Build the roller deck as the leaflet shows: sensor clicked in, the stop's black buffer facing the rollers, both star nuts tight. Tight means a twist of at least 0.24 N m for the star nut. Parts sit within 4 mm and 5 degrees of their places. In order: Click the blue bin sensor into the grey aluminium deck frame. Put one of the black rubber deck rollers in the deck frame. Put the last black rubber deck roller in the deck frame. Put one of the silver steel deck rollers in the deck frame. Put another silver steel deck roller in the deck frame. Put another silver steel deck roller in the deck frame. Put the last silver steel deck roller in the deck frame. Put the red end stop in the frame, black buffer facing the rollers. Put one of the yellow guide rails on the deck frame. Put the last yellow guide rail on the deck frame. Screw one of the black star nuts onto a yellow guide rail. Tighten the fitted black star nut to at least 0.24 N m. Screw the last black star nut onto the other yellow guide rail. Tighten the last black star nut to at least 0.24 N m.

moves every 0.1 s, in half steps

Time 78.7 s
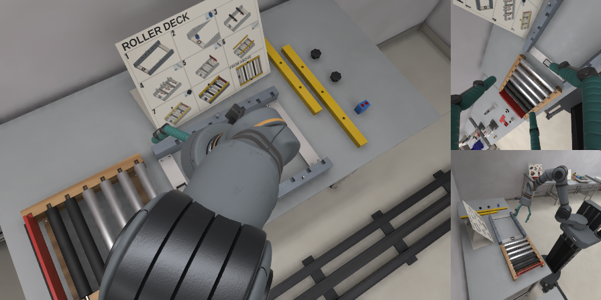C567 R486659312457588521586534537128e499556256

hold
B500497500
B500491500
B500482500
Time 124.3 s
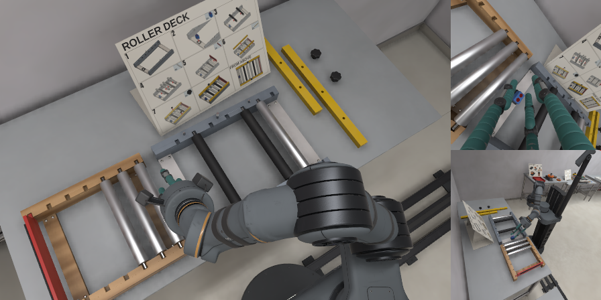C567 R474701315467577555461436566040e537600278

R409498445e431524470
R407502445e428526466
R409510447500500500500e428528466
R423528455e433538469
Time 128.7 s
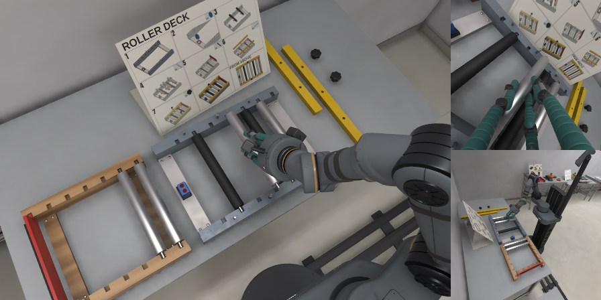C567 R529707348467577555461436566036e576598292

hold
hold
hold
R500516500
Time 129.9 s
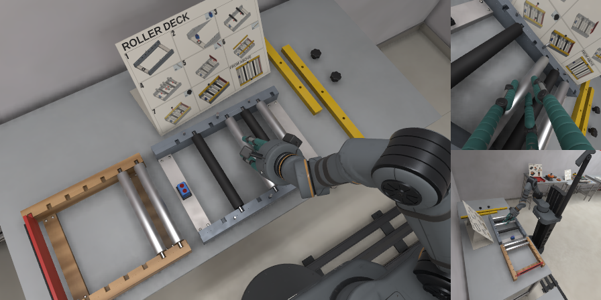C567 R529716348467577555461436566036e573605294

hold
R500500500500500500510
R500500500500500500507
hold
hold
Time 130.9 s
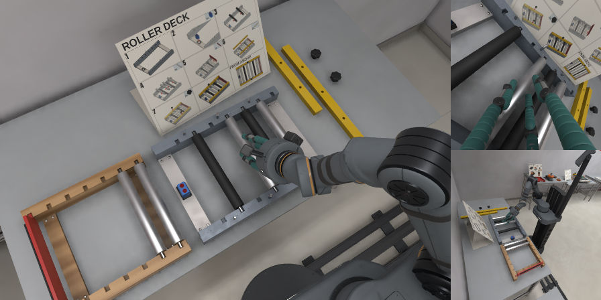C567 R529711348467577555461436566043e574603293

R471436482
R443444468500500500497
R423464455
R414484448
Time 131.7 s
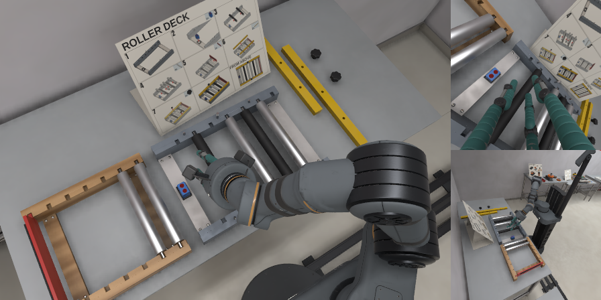C567 R496701328467577554461436567040e556596285

R411500444
R411500446
R412500448
R411502446
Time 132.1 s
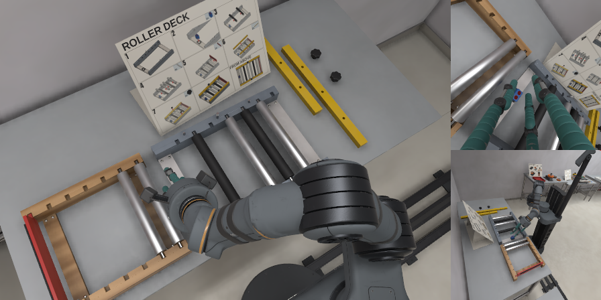C567 R476701316467577554461436567040e540598280

R412506448
R414512448
R427530456e438538475
R442546466500498500500e444544478
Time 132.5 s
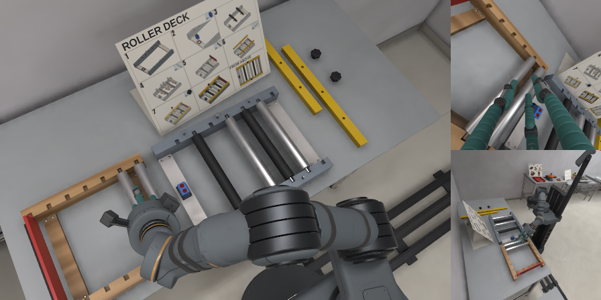C567 R459706305468577554461437567040e524605273

R469550480e462540487
R489544494
R500532502
R502520502
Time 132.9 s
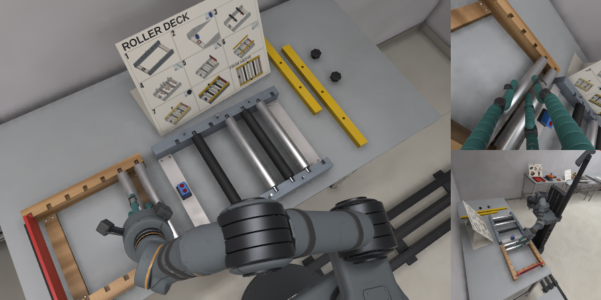C567 R456715304467577554461437567040e518612271

R500510500
R500504500
hold
hold
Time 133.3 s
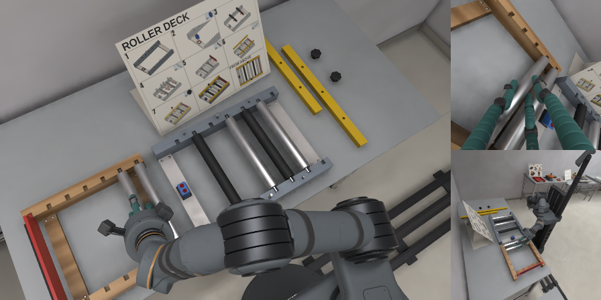C567 R456716304467577554461436566040e517613271

hold
hold
R500500500500500500494
hold
hold
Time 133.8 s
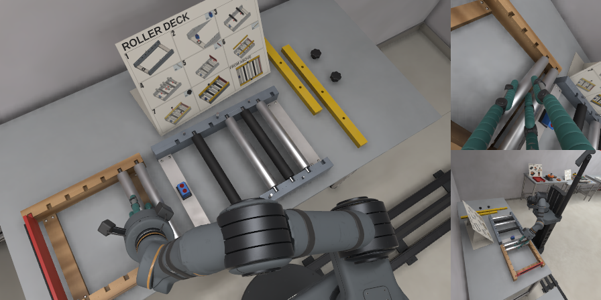C567 R456716304467577554461437566036e517613271

hold
R500486500500500500464
R502458502
R520442511
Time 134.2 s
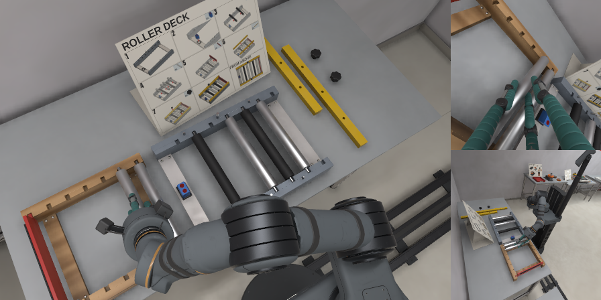C567 R457710304467577554460437567036e519610271

R551444529
R575458546
R587478554
R591490555
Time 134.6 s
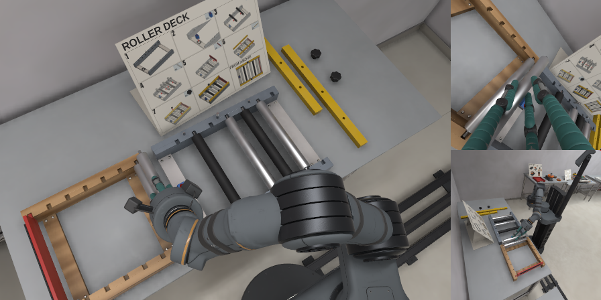C567 R473703314466577554461436566035e534601277

R590496551
R590498551
R589500554
R591500553e574494522
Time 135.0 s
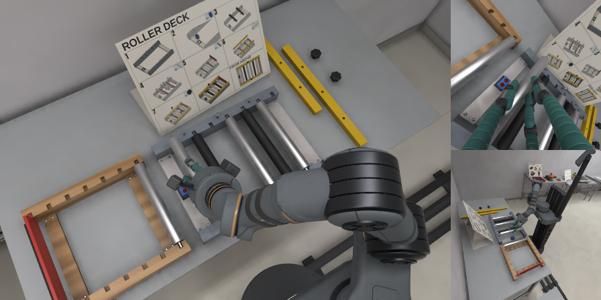C567 R493703326466577554461436566035e549597283

R591500553
R588498552500502500507
R584500548
R569506541
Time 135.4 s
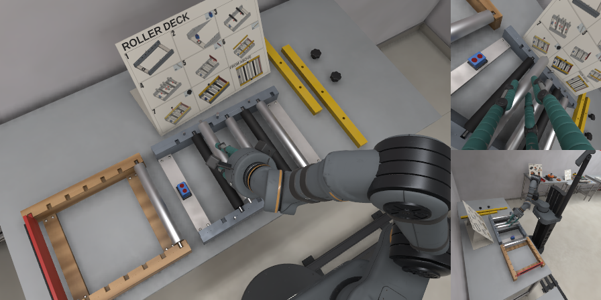C567 R512703337467577554461436567036e565596287

R550512527
R529514516
R509516507
R502514502
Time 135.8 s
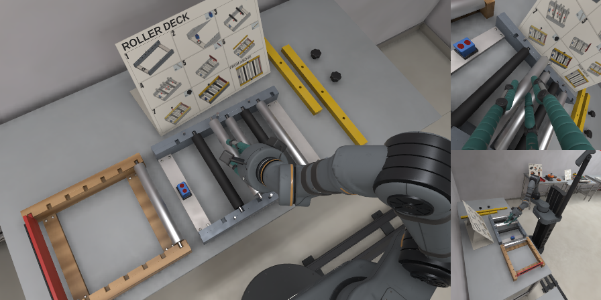C567 R517707341467577555461436567036e568598289

hold
hold
hold
R500500500
hold
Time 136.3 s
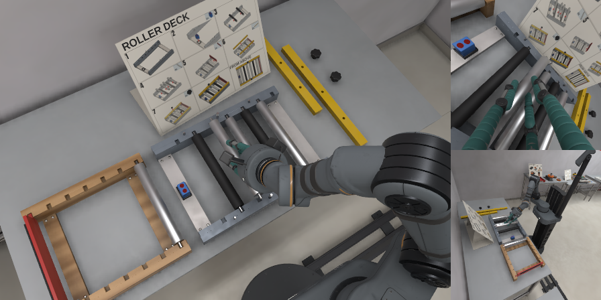C567 R517707341467577555461436567036e568599289

hold
hold
R500516498500498500500
R500532498
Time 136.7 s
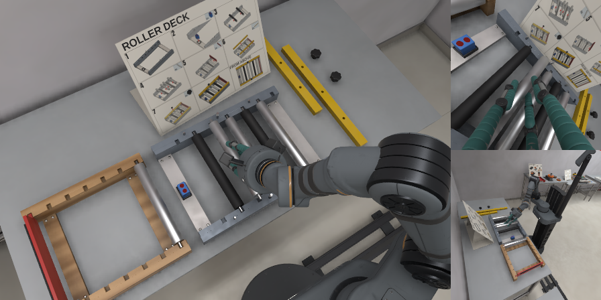C567 R517710340467577554461436566036e567600289

R500532500
R500524500
R500518500
R500512500
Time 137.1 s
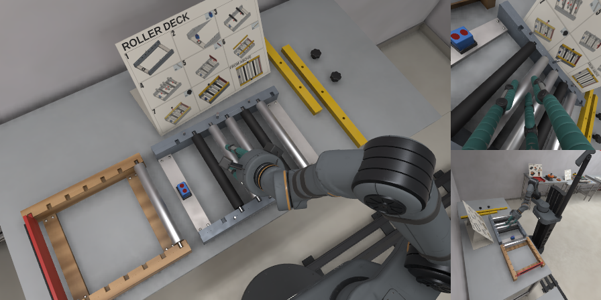C567 R517715341467577554461436566036e564604290

R500506498
R500502498
hold
hold
R502502500500500500510
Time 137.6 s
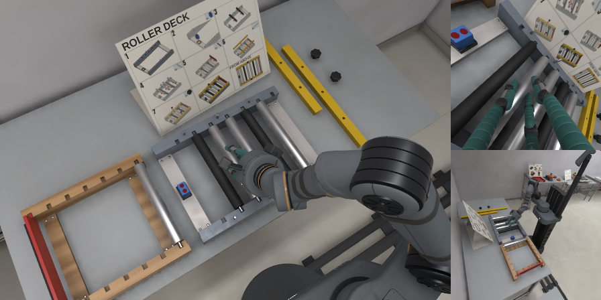C567 R517716341467577555461436566036e564605291

R502502500500500500507
hold
hold
hold
hold
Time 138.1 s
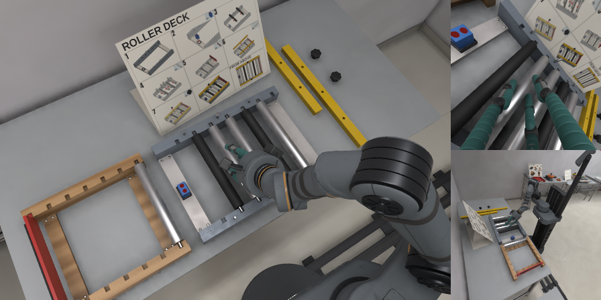C567 R517716341467577555461436566043e564605291

R498472498
R495448493500500500497
R477448467
R457462442
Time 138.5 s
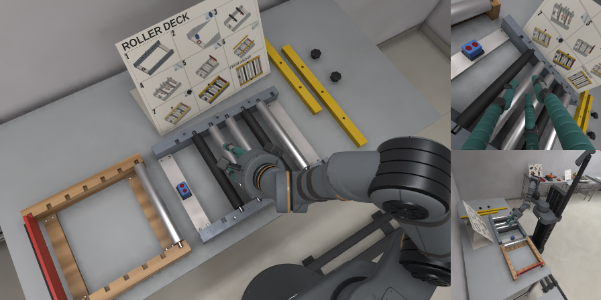C567 R514706336466577554461436566040e566599288

R441478426
R436492422500500498500
R431498427
R422498437
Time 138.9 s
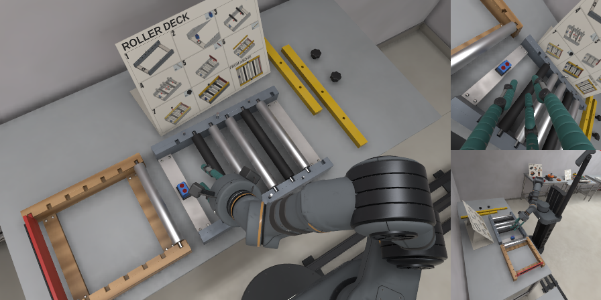C567 R499704319467577554460437566040e557597280

R414500450
R408500463498502500500
R403500474
R404504482
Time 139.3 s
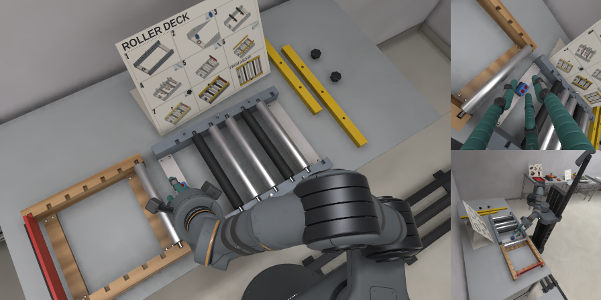C567 R479704312468578553461438568040e541600277

R415518488
R432534492e440542493
R461540496e465540495
R488540500500498502500
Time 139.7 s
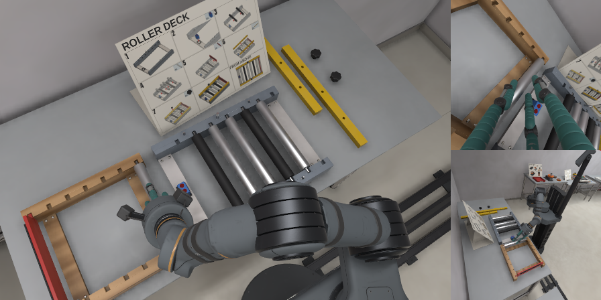C567 R466712310468578554461437567040e528608275

R500530500
R502518500
R502510500
hold
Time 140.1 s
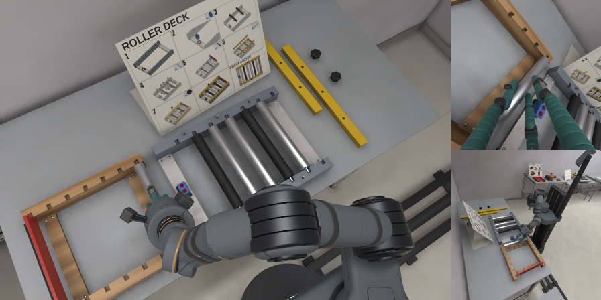C567 R467716310467578554461437567040e526611275

R500502502
hold
hold
hold
R500500500500500500494
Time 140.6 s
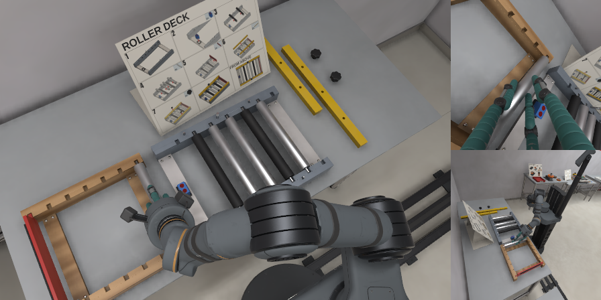C567 R467716310467578553461437567040e526611275

hold
hold
hold
R500496500500500500464
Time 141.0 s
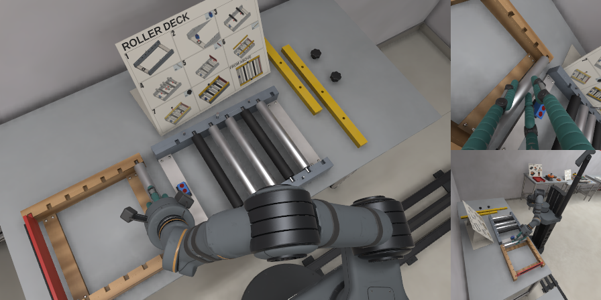C567 R467716310467578553461437567036e526611275

R500474500
R507450503
R531446516
R558452534
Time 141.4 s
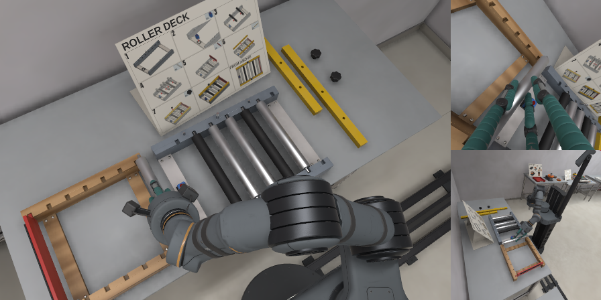C567 R471707313467578553461437567035e532605277

R575468546
R582484547500500498507
R577494543
R566498539
